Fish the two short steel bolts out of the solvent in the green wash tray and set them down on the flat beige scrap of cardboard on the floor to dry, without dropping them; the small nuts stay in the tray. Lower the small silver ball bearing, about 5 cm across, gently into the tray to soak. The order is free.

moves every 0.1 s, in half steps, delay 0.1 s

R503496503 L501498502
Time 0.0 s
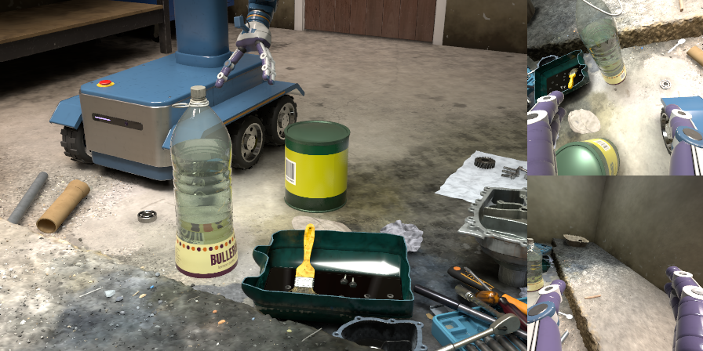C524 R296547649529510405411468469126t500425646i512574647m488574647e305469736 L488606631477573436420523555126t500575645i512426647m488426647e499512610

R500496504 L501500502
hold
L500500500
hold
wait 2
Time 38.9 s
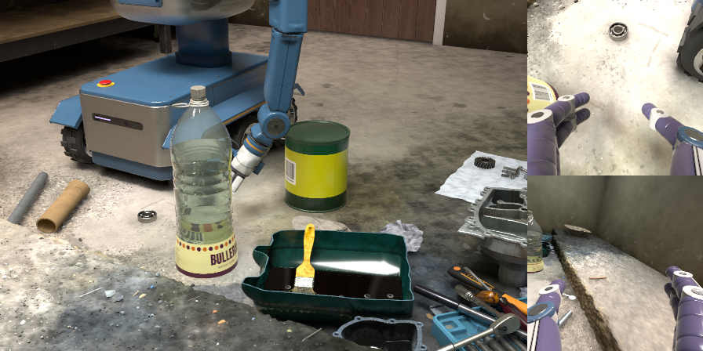C524 R296590650529510405411468469126t500425646i512574647m488574647e306521750 L471673610445583502519509598067t500544646i512459647m488460647e513544609

L419486492491502506500t500495500i500502500m500502500
L420488494493500503500i500498500m500498500
L419492509494500500500t500498500i500501500m500501500
L418496522497504499500t500498499i500499500m500499500
L417506534502512495500m500499500
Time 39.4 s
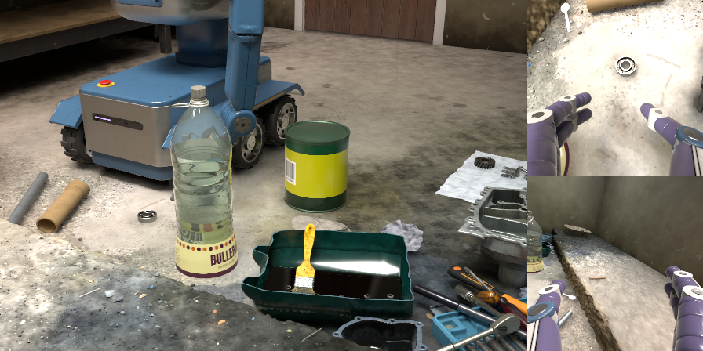C524 R296590650529510405411468469126t500425646i512574647m488574647e306521750 L449671609443582499521516596063t500542646i512461646m488462647e490542603

L418514537504518490500
L433518531506520487500
L450516520504518490500
L474508510502510495500
L493502505
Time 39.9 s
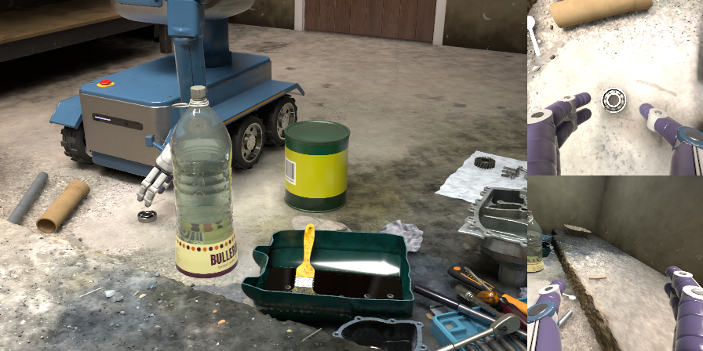C524 R296590650529510405410468469126t500425646i512574647m488574647e306521750 L429675618452587511538510592063t500541645i512461646m488461647e458543605

hold
L501498502
L498502501
L488522498
L482540499501500502500
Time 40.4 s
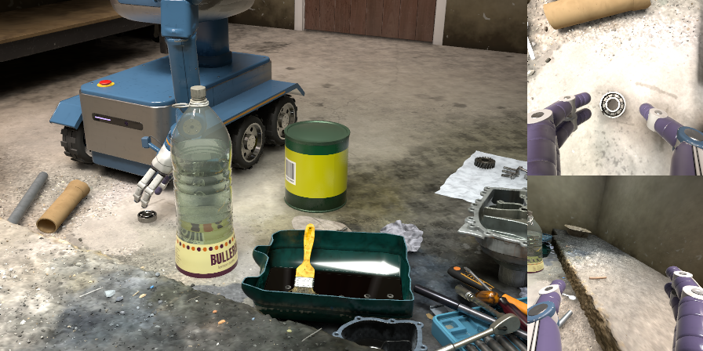C524 R296590650529510405411468469126t500425646i512574647m488574647e306521750 L429676618452587511538509592063t500541645i512461646m488461647e457544605

L485538500
L494532500
L498524501
L501518502
L500508500
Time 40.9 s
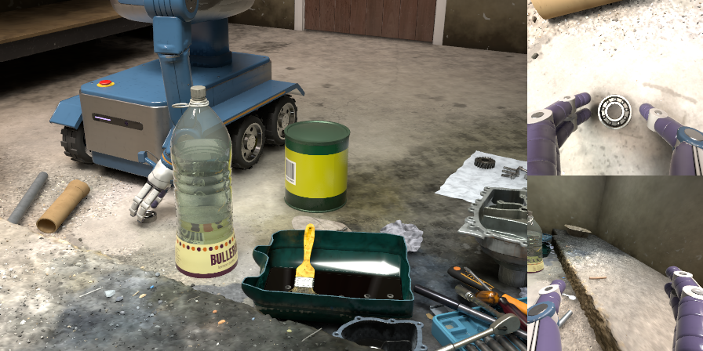C524 R296590650529510405411468469126t500425646i512574647m488574647e306521750 L426685617451586512538509592063t500541645i512461646m488461647e452553607

hold
hold
Lt500499500i500501500m500501500
Lt500488500i500512500m500512500
hold
Lt500488500i500512500m500512500
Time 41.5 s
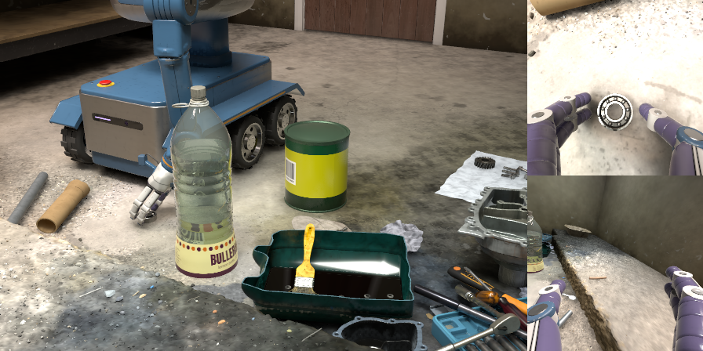C524 R296590650529510405411468469126t500425646i512574647m488574647e306521750 L426686617451586511538509592052t500535645i512466647m488466647e452554607

Lt500498500i500501500m500502500
Lt500494499i500504499m500505499
Lt500488497i500507498m500510497
Lt500484495i500510497m500513496
Lt500486496
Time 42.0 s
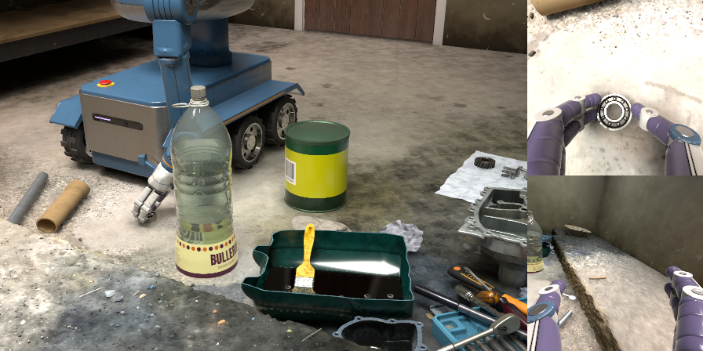C524 R296590650529510405411468469126t500425646i512574647m488574647e306521750 L426686617451587511538509592038t500528645i512476645m488470647e452554607

L501490504t500485496i500508499m500518496
L501480504i500508498
L501466502500498500500
L501452502501496502500
L507450501501486502500
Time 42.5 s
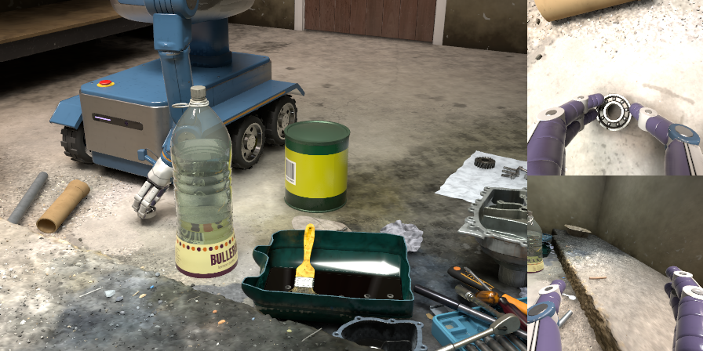C524 R296590650529510405411468469126t500425646i512574647m488574647e306521750 L426682617451586511537509593036t500527645i512478645m488470647e453551607

L514458503503474503500
L528464500507468506500
L545468493507466508500
L563474485508466510500
L575482478509468511500
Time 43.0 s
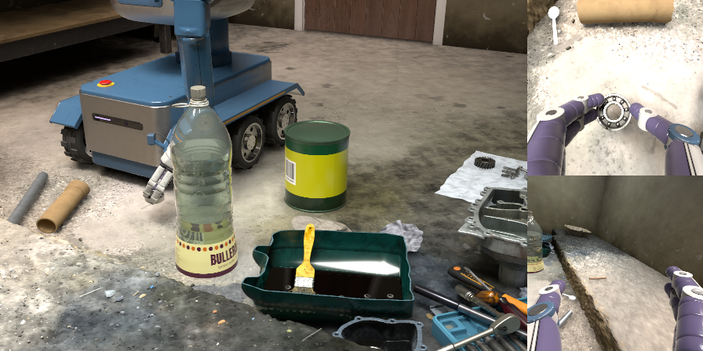C524 R296590650529510405411468469126t500425646i512574647m488574647e306521750 L433672615445584501512506599036t500527645i512478645m488471647e464542603

L587488476511468511500
L598492476512470513500
L604494475510470513500
L601496479509472511500
L599496479506476510500
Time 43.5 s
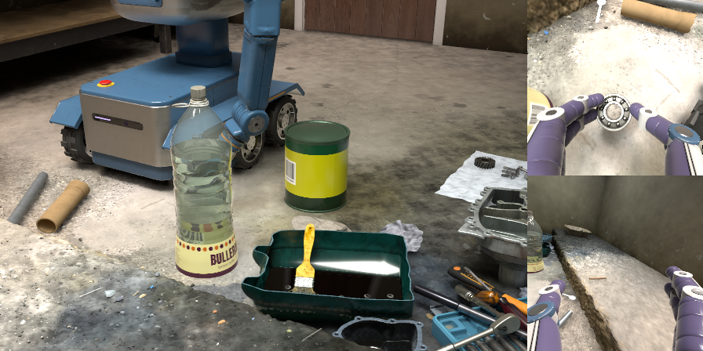C524 R296590650529510405411468469126t500425646i512574647m488574647e306521750 L457669608437577492483496598036t500527645i512478645m488470647e501544605

L602494476506476509500
L599490467506476509500
L595488457503478507500
L591484448502480506500
L583478438501482504500
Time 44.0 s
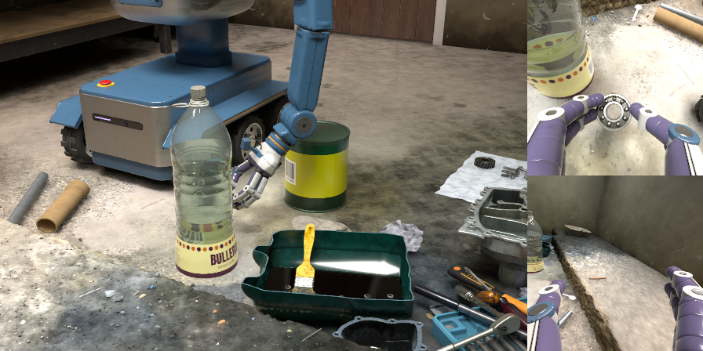C524 R296590650529510405411468469126t500425646i512574647m488574647e306521750 L483668598434573482463489592036t500527645i512478645m488470647e528545618

L577472428501482502500
L569468425501484502500
L565464420502484499500
L561464421503484497500
L561464421501482493500
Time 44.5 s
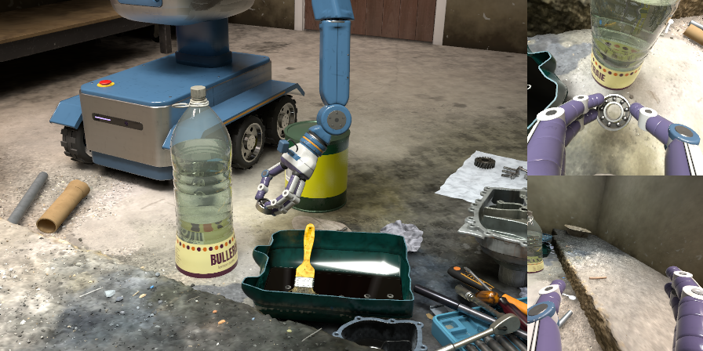C524 R296590650529510405411468469126t500425646i512574647m488574647e306521750 L502662577436572473450487585036t500527645i512478645m488470647e535545625

L561464421501480491500
L561464421502480488500
L562466423503478486500
L563468427502476484500
L566470428501474480500
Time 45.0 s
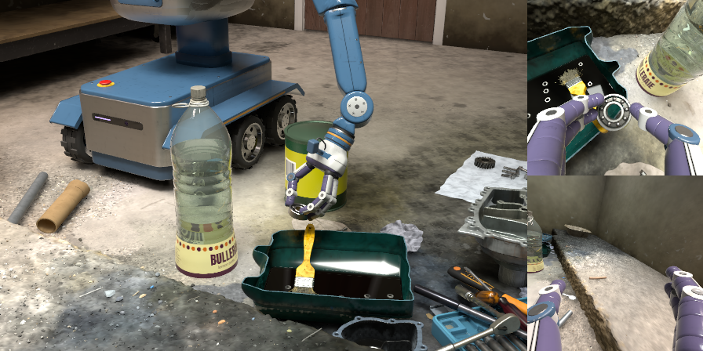C524 R296590650529510405411468469126t500425646i512574647m488574647e306521750 L519654555449579465434491574036t500527645i512478645m488470647e533543623

L570470427500472478500
L567470430499472477500
L561472437499474477500
L552474447498478479500
L532482468497486486500
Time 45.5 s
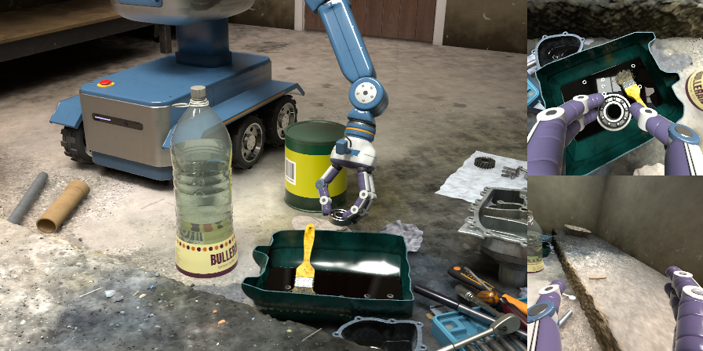C524 R296590650529510405411468469126t500425646i512574647m488574647e306521750 L538648534477586455417506555036t500527645i512478645m488470647e525544616

L514490486497494493500
hold
hold
hold
R501500504 L500498504
R501510504e499514466 L500510504e488524492
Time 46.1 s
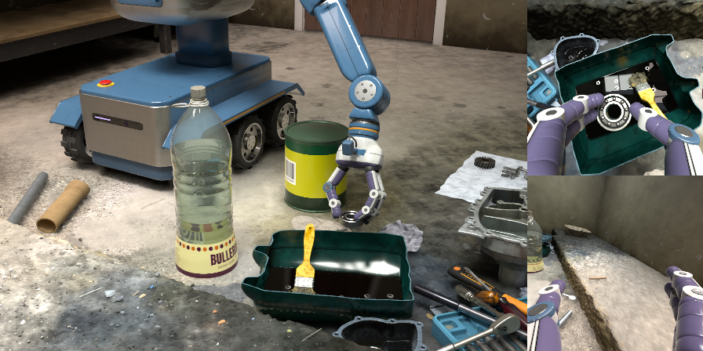C524 R296590650529510405411468469126t500425646i512574647m488574647e306521750 L540647532481587454416510553036t500527645i512478645m488470647e523544615

R500526504e499530470 L500524504e488538492
R500540504e499542466 L500538504e485552491
R501548504e498544458 L499548503e478562487
R501546504e499546460 L499548503e480562487
R500540504e500544468 L500540504e485554491
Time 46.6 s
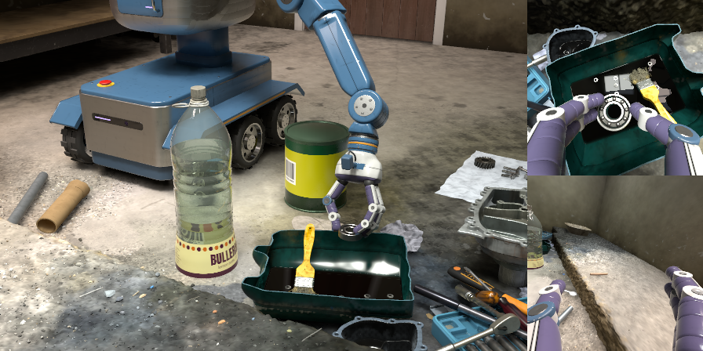C524 R296599649529510405411468469126t500425646i512574647m488574647e306529748 L540656532481587454416510553036t500527645i512478645m488470647e523553615

R500538504e499544470 L500534504e489550494
R501536504e500542472 L499532503e489548494
R501536504e500542472 L499536503e488552492
R501536504e500542472 L500538504e488552492
R501538504e499542470 L500538504e488552492
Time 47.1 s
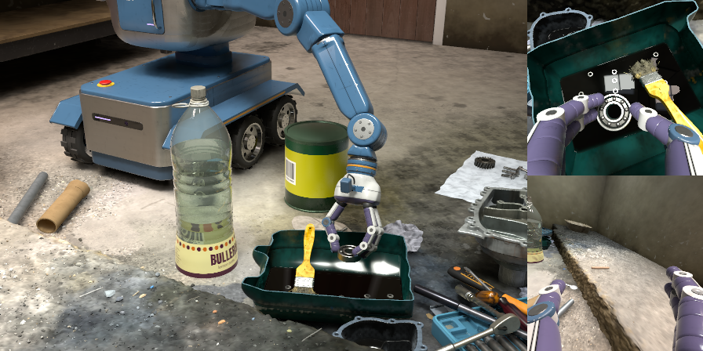C524 R296611650529510405411468469126t500425646i512574647m488574647e306540748 L540667532481587454416510553036t500527645i512478645m488470647e522565614

R501536504e500542472 L499534503e489548494
R501530504e500540478 L499528503e494542496
R501518504e501534487 L499516503e499532498
hold
hold
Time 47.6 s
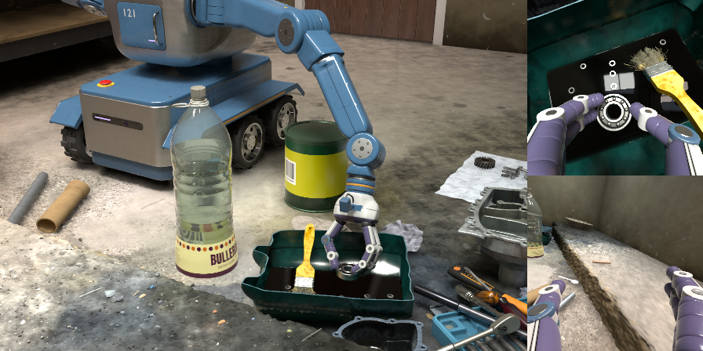C524 R296620650529510405411468469126t500425646i512574647m488574647e306550749 L540677532481587454416510553036t500527645i512478645m488470647e523574615

hold
hold
hold
L499510503
L499522503500498500500
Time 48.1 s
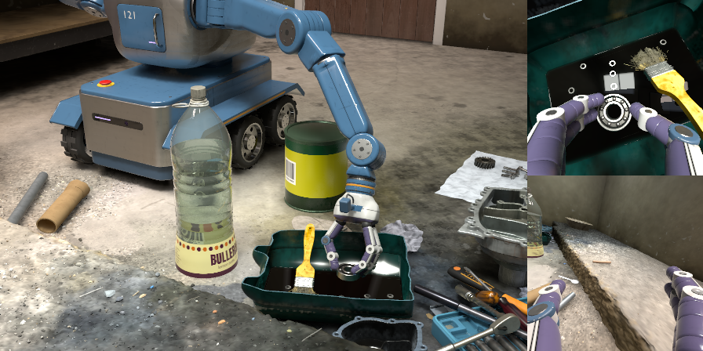C524 R296620650529510405411468469126t500425646i512574647m488574647e306551749 L540677532481587454416510553036t500527645i512478645m488470647e523574615

L500528504
L500522504
L500518504
L499512503
L499508503
